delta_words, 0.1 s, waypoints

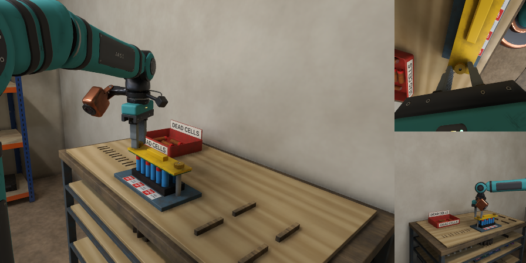R -163 260 812, 0 100 1, -29 1 -96, 35. Base. Camera 377, 1 26 97, 100 -5 0

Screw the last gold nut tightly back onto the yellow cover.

R right 0 ccw 39 B500500500
